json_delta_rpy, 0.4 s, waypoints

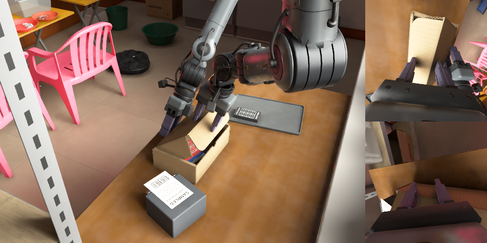R 343 -31 65, 28 42 -86, -9 -88 -46, 45. L 210 -4 155, 29 -7 -95, 93 -21 30, 50. Base. Camera 20 789 761, 25 -76 -60, -95 -31 -1

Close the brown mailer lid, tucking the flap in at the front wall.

{"right": {"position": {"x": -1.3, "y": 0.4, "z": -0.3}, "rotation": {"roll": 0.1, "pitch": 0.1, "yaw": 0.0}}, "left": {"position": {"x": 6.9, "y": -0.6, "z": -34.9}, "rotation": {"roll": -0.7, "pitch": -4.2, "yaw": 0.0}}, "base": {"forward": 0.1, "left": -0.3, "turn_left": 0.0}}
